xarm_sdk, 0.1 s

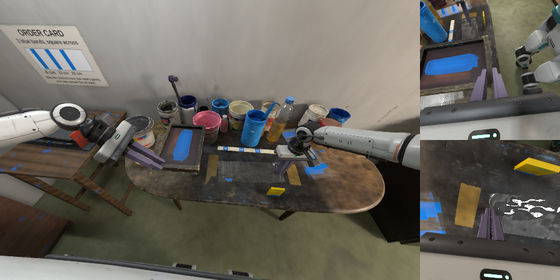R 524 -292 13, 0 0 -100, -8 100 0, 2. L 397 208 193, 1 -67 -74, -100 -2 0, 14. Base. Head 6 47. Camera 149 8 601, 68 7 -73, 10 -100 0
right.set_servo_cartesian([524.3, -291.9, 13.0, -179.9, -0.2, -175.6])
right.set_gripper_position(11)
left.set_servo_cartesian([397.4, 208.0, 192.5, 179.8, -42.4, -88.9])
left.set_gripper_position(95)
base.move(0.0, 0.0, 0.0)
head.move(5.6, 47.1)

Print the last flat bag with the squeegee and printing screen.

right.set_servo_cartesian([524.2, -292.1, 11.7, -179.9, -0.3, -175.6])
right.set_gripper_position(0)
left.set_servo_cartesian([397.6, 207.9, 192.9, 180.2, -42.5, -89.1])
left.set_gripper_position(1)
head.move(5.8, 47.0)
